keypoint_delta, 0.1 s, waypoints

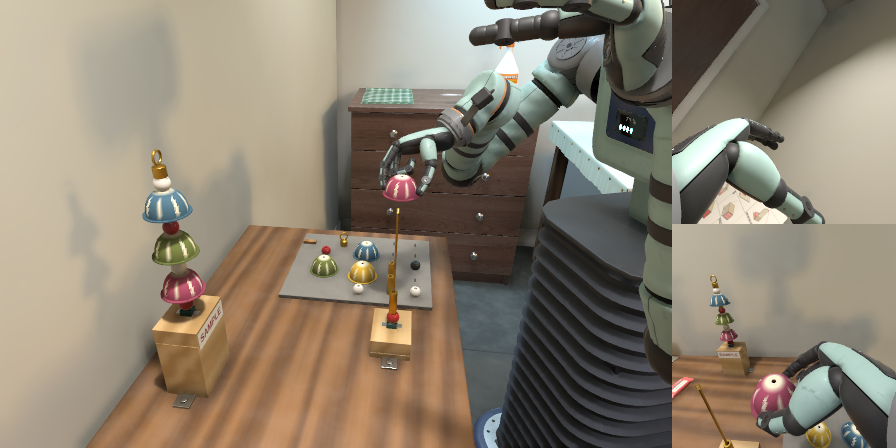R 98 257 638, -31 69 -66, -90 0 43, 28, tips 12 11 104, 12 66 105, 6 38 53. L 98 8 305, -98 -1 20, 19 34 92, 81, tips 13 10 103, 18 -89 104, 3 -90 105. Base. Camera 483, -1 45 89, 100 1 0

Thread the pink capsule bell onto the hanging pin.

R486473423487499505514499492t500508499i501491499m500500500 L500501499501498502500499502t500500500m500500500 B500500500
